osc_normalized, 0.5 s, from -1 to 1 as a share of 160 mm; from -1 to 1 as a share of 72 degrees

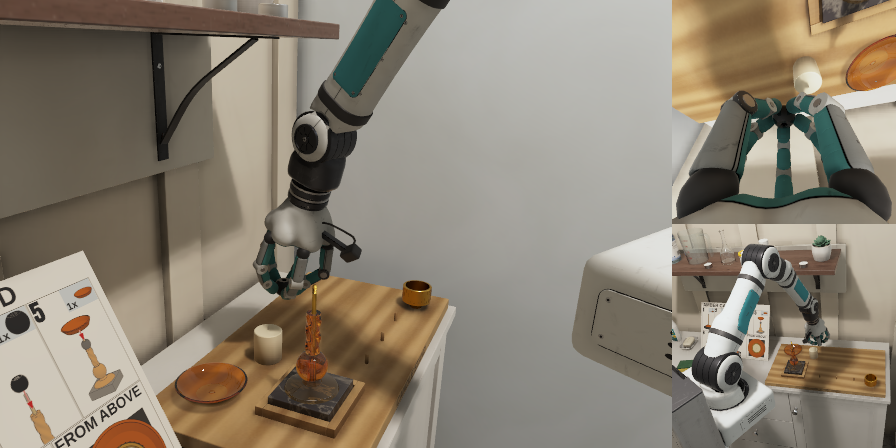R 666 139 141, 28 6 -96, 63 75 23, 24, tips 0 -19 146, 18 -6 146, 12 16 146, -13 17 146, -19 -6 146. Camera -20 587 502, 75 -59 -30, -61 -79 4

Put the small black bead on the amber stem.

[-0.521, 0.135, 0.434, 0.003, -0.001, 0.054, 0.88, 0.000, 0.000, 0.000, 0.007, -0.003, 0.005, 0.000, 0.000, 0.000, 0.008, 0.005, -0.004, 0.000, 0.000, 0.000]
